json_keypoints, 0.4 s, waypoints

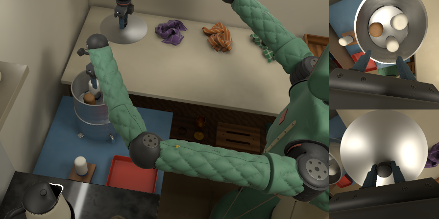R 940 -394 408, 0 0 -100, -4 -100 0, 35. L 927 -51 372, -1 0 -100, -39 -92 0, 66. Camera 478 941 1608, 10 -60 -80, -96 -26 8
{"right": {"points": [940.2, -394.6, 528.5, 941.5, -366.8, 408.6, 939.2, -421.5, 408.4]}, "left": {"points": [927.8, -51.4, 491.6, 909.9, -90.5, 371.6, 943.6, -11.3, 371.6]}}

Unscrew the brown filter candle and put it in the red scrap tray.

{"right": {"points": [939.6, -392.8, 529.6, 940.8, -370.2, 409.6, 938.9, -415.3, 409.6]}, "left": {"points": [963.2, -79.1, 478.6, 943.9, -118.1, 358.7, 981.3, -40.5, 358.4]}}
